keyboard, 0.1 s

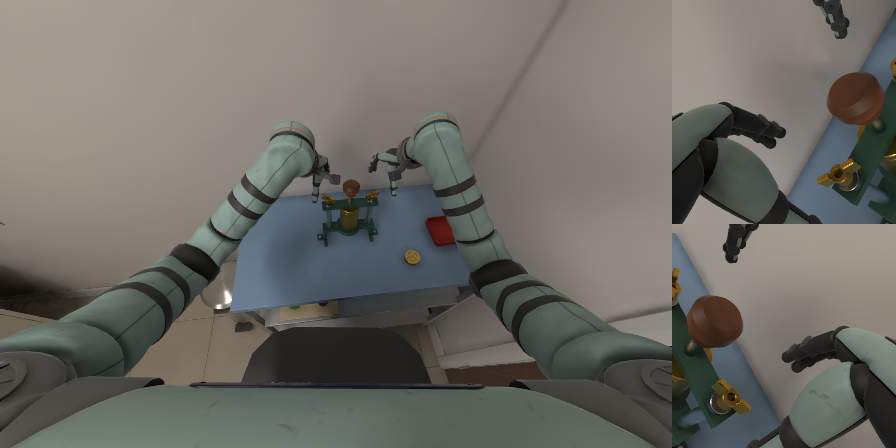R 123 420 428, 0 100 0, -45 0 89, 81, tips 13 -10 103, 20 88 104, 6 89 105. L -41 421 411, 0 100 0, -23 0 -97, 81, tips 13 10 103, 20 -89 104, 5 -90 105. Base. Camera 684, 0 82 57, 100 0 0

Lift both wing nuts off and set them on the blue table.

R> a3 f5 x13 thumb 0 5 0 index 0 -5 0 middle 0 -6 0 L> d2 f5 w1 e1 x7 thumb 0 -6 0 index 0 5 0 middle 0 6 0
